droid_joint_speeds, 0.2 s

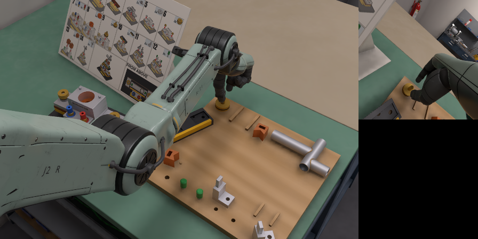R joints 8 35 56 -1 -55 2, 809 -89 78, 1 0 -100, 99 -17 1, 13, tips 20 33 149, 20 78 150, 8 53 90, -13 49 80. Torso joints 807. Base. Camera 15 -265 819, 64 25 -73, 36 -93 -1

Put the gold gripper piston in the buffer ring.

[-0.04, 0.02, -0.22, -0.03, 0.20, 0.05, 0.89, 0.000, 0.000, 0.000, 0.000, 0.000, 0.000, 0.000, 0.000, 0.000, 0.000, 0.000, 0.000, 0.000, 0.000, 0.000, 0.00]
